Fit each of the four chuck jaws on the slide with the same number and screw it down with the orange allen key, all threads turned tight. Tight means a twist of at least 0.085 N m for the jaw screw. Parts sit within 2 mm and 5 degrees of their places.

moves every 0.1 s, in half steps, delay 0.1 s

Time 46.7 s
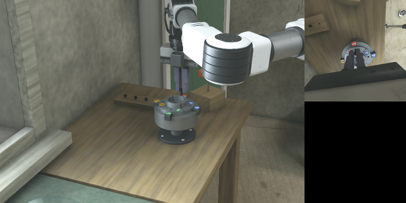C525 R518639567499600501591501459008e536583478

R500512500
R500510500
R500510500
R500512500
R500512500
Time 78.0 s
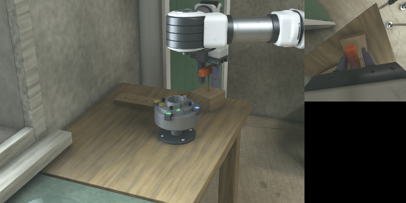C525 R541650607500600501573501432039e519580520

hold
hold
hold
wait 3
R500492500
R500482500
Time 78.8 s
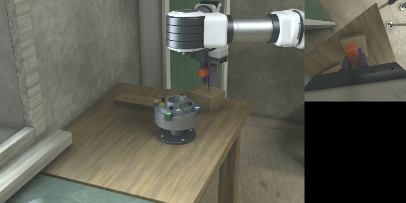C525 R541650607500600501573501432019e519579520

R500468500
R500458500
R498448499e502480494
R498444499500496500500
R495454493500470500500
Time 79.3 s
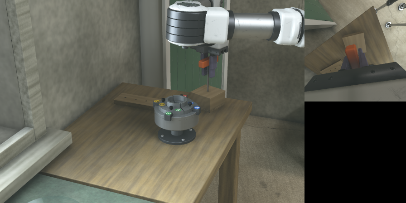C525 R541640606500600501573501432019e519574518

R491466486500440500500
R485472474500416500500
R479474466500404500500
R476478461500398500500
R474482459500396500500
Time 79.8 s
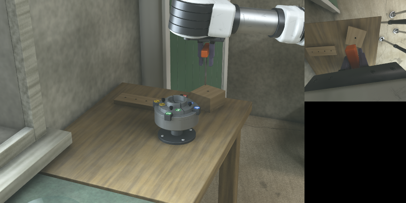C525 R537631600499600501600501492019e522567509

R474482459500396500500e518480455
R474482459500398500500
R474484459498398499500
R474484459498396499500
R474482459500396500500
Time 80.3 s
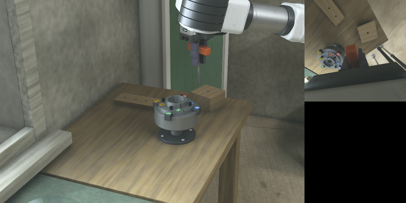C525 R530626589500600501563500577019e528560497

R476482458500396500500
R476482458500396500500
R474484459500398500500e523498462
R474484459500398500500e519510463
R474484459498396499500e525492466
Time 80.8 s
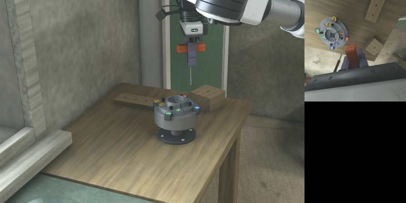C525 R524622578499600501473498596019e536556486

R474486459498396499500e520502467
R476490461500404500500e519508469
R479500469500432500500e516502479
R487508478499462502500
R495510490499484502500
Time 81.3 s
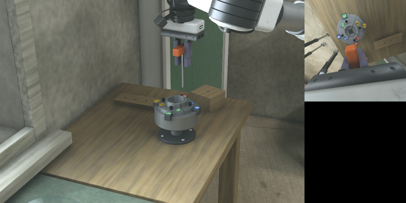C525 R518620568500600501412499548019e541555480

R498510499500496500500
R500508500
R500504500
R500502500
hold
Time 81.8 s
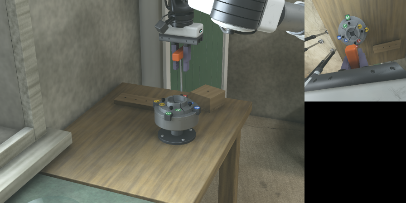C525 R517622567499600501410499544019e541556479

hold
hold
R501508498500504500500
R501514498500510500500
R500516500500520500500
R500512500499536502500
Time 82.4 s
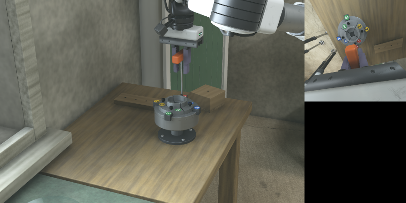C525 R518624567499600501414499551019e540557479

R500506500499570502500
R500504500500600500500
R500502500500612500500
R500500500500614500500e491536498
R500500500500616500500
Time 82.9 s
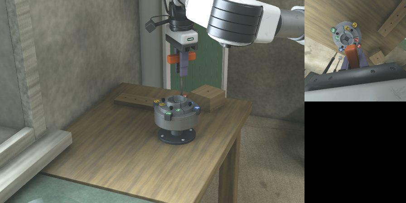C525 R518625567499600501483499599019e538564478

R500502500500616500500
R500502500500614500500
R500502500500614500500
R500502500500616500500
R500502500500616500500e494532500
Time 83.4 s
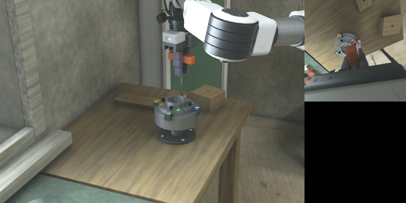C525 R518625567499600501578500562019e537571478

R500502500500616500500
R500502500500616500500
R500502500500616500500
R500502500500616500500
R500502500500614500500
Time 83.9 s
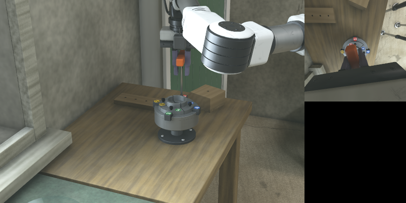C525 R518625567499600500592501461019e536577479

R500502500500614500500
R500502500500616500500
R500502500500616500500
R500502500500616500500e503488497
R500502500500616500500
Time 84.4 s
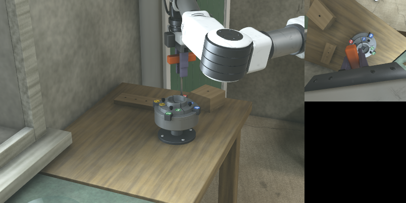C525 R518625567499600500510500400019e536579479

R500502500500614500500
R499502502500614500500
R499502502500616500500
R500502500500608500500
R500502500500568500500
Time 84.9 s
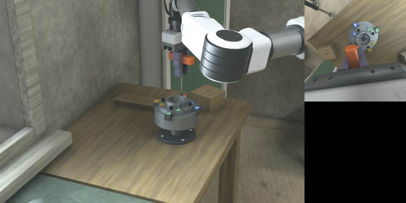C525 R518625567499600500419499442019e535581479

R500502500500526500500
hold
hold
R500494500500502500500
R500490500500498500500
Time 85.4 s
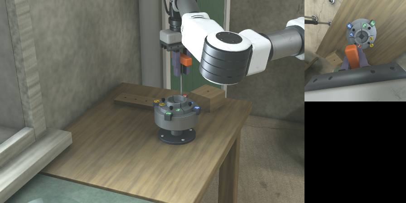C525 R518625567499600500412499453019e535582479

R500488500500458500500
R500492500500412500500
R500498500500390500500
R500500500500386500500
R500500500502386501500
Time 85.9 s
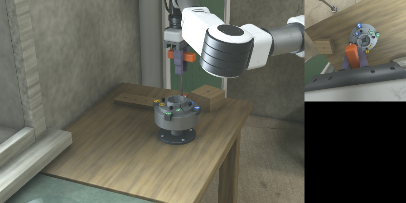C525 R518623567499600500467500406019e536577479

R500500500502386501500
R500500500501386498500
R500500500501386498500
R500500500500386500500e503482500
R500498500500388500500
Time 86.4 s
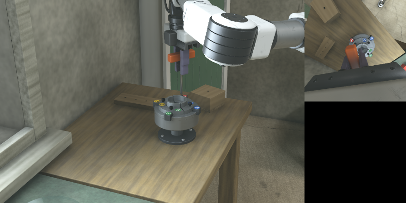C525 R518623567499600500566501425019e537571478

R500500500500388500500
R500500500500386500500
R500500500500386500500
R500500500500386500500
R500500500500386500500
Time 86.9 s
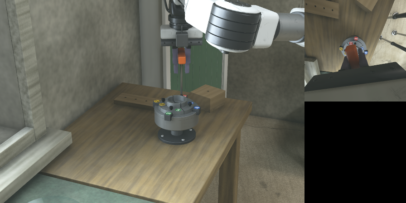C525 R518624567499600500598501520019e538564479

R500498500500386500500
R500498500500386500500
R498500499500386500500
R498500499500386500500e510472501
R500500500500386500500e501502498
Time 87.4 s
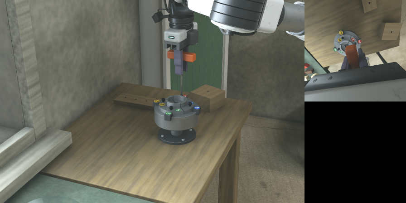C525 R517623567499600500531500595019e541555480

R500500500500386500500e498506499
R500500500500386500500
R500500500500386500500e500500500
R501500498500386500500e500504500
R498502499500386500500
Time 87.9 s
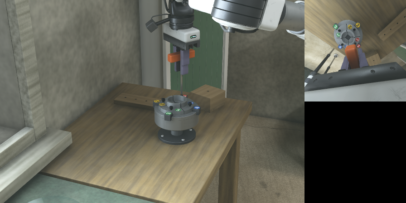C525 R518623567499600501432499573019e541555479

R500502500500394500500e508472507
R502502501500434500500
R500500500500476500500
hold
hold
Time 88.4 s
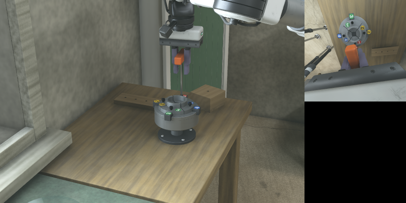C525 R517624567499600501405499531019e542551480

R502504501500516500500
R502508501500536500500
R502508501500570500500
R500502500500602500500
R500500500500618500500
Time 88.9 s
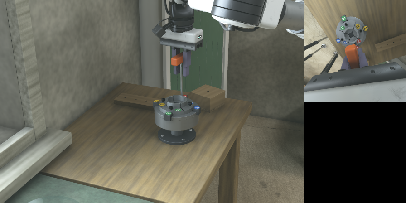C525 R518625567499600501431499572019e540556479

R500500500500620500500
R500500500500620500500e490540496
R500502500500620500500
R500502500500620500500
R502502501500620500500
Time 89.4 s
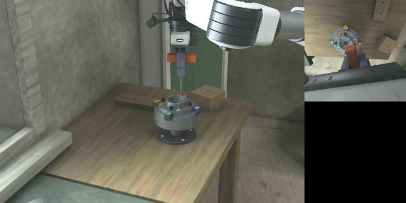C525 R518625567499600501534500594019e538565478

R502502501500620500500
R500504500500620500500
R500502500500620500500
R500502500500620500500
R500502500500620500500e495528503
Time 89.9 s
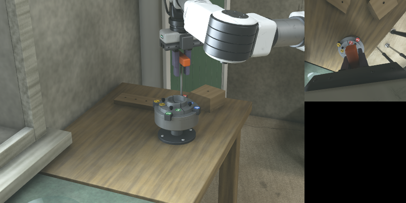C525 R518625567499600501599501511019e537572478

R500502500500620500500
R500502500500620500500
R500502500500620500500
R500502500500620500500
R500502500500620500500
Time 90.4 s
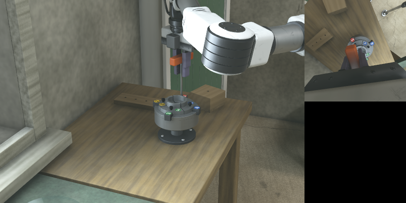C525 R518625567499600501554501416019e536578478

R500502500500620500500
R500502500500620500500e496524505
R500502500500620500500e500504500
R500502500500620500500e503478500
R500502500500620500500
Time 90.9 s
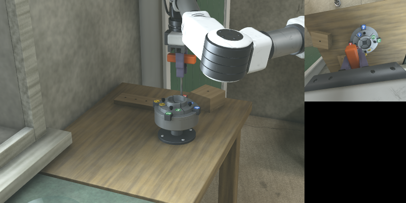C525 R518625567499600501448500415019e536579479

R499500502500610500500
R499494502500558500500
R500488500500494500500
R500488500502436501500
R500494500500398500500
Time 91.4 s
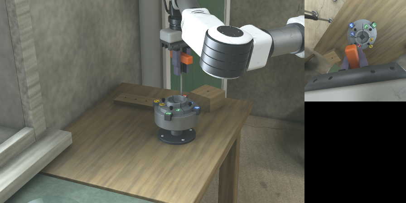C525 R518624567499600501427500432019e536578479

R500498500500384500500
R502500501500380500500
R500500500500380500500
R500500500500380500500
R500500500500380500500
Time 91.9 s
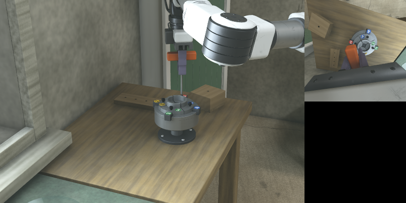C525 R518624567499600500528500404019e537571479

R500500500502378501500e505482497
R500498500502378501500
R500500500501380498500
R500500500501380498500
R500500500500380500500e503486503
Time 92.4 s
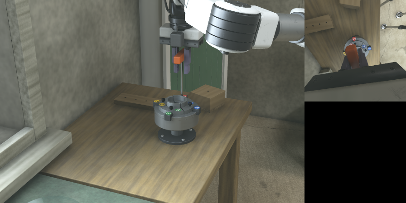C525 R518624567499600501599501483019e538564478

R500498500500380500500
R499500502500380500500
R500500500500378500500
R500500500500378500500e507470504
R500500500500380500500
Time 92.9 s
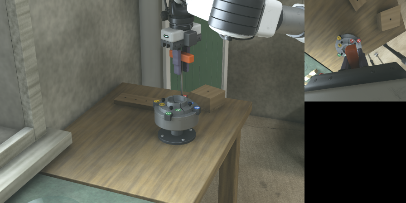C525 R518624567499600501558500581019e540557479

R500500500500380500500e507478501
R501500498500380500500e502498501
R500500500500380500500e497510497
R498500499500378500500
R500500500500378500500e500504497
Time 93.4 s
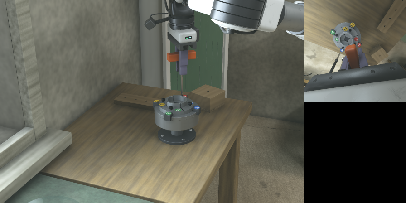C525 R518624567499600501452499588019e541554480

R501500498500380500500e498508499
R500504500500390500500
R500506500498444499500
R500508500500510500500
R500506500500566500500
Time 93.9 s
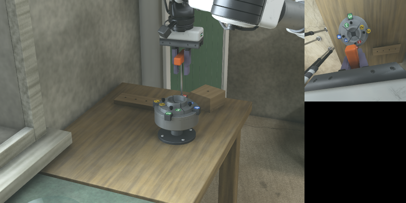C525 R518625567499600500409499542019e541555480

R500502500500602500500
R500502500500618500500e491542492
R500502500500620500500
R500502500500620500500
R500502500500620500500e496518499
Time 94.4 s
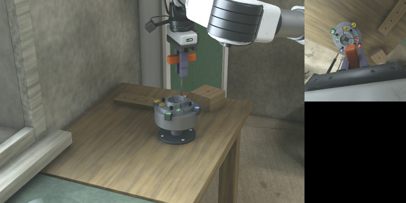C525 R518625567499600500490499599019e539563479

R500502500500620500500
R500502500500620500500
R500502500498620499500
R500502500498620499500
R502502501500620500500
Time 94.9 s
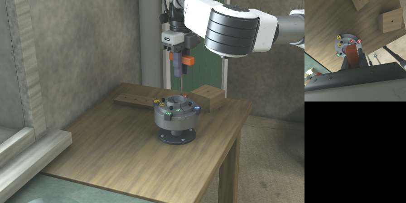C525 R518625567499600500585501553019e537569478

R500502500500620500500
R500502500500622500500
R500502500498622499500
R500502500500620500500
R500502500500620500500
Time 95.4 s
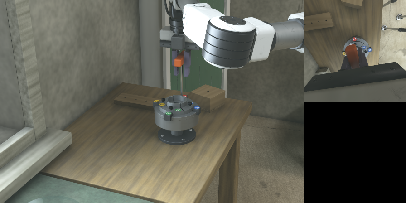C525 R518626567499600500585501447019e536575478

R500502500500620500500
R500502500498620499500e496524502
R500502500500620500500
R500502500500620500500
R500502500500620500500
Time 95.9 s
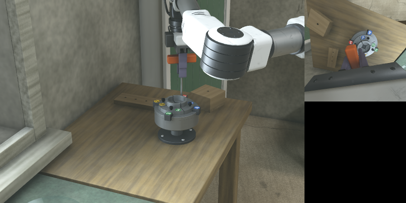C525 R518626567499600500490500401019e536580479

R500502500500620500500e501496498
R500502500500620500500e503480500
R499502502500612500500
R499502502500572500500
hold
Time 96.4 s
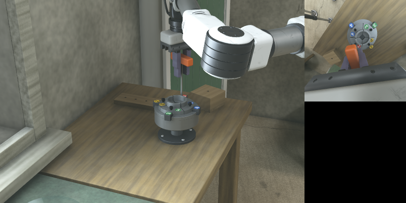C525 R518626567499600500412499452019e536579479

R500502500500504500500
hold
R500500500
R500494500500502500500
R500488500500498500500
R500490500500458500500
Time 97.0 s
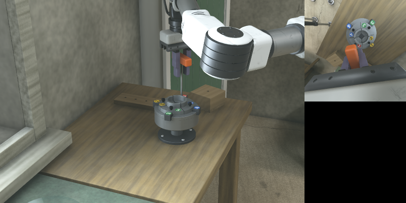C525 R518625567499600500411499455019e536579479

R500494500500412500500
R500498500500390500500
R500498500502386501500
R500498500502386501500
R500500500501386498500
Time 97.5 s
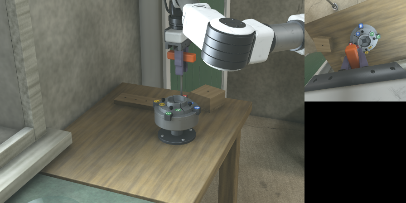C525 R518624567499600500475500403019e537573478

R500500500501386498500
R500500500500386500500
R500500500500386500500e503478503
R500500500500386500500
R500500500500386500500
